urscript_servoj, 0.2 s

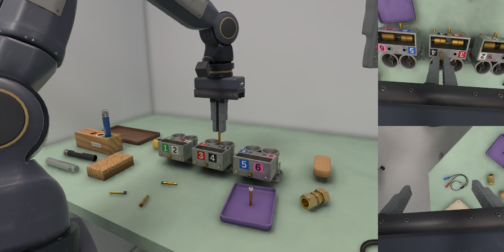R joints -38 26 -7 79 -14 86 34, 439 -44 288, 0 0 -100, 0 100 0, 110. L joints 15 21 -5 94 -20 59 30, 441 392 121, 0 0 -100, -65 76 0, 6. Torso joints 466. Camera 212 -166 294, 25 93 -27, 96 -27 -4
servoj([-0.6584, 0.4612, -0.1142, 1.3708, -0.2469, 1.5027, 0.5914]) # right
rq_move(0) # right
servoj([0.2677, 0.3611, -0.0938, 1.6445, -0.3451, 1.0376, 0.5183]) # left
rq_move(241) # left
set_torso([0.466])

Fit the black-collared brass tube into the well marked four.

servoj([0.2690, 0.3666, -0.0946, 1.6468, -0.3455, 1.0301, 0.5192]) # left
rq_move(255) # left
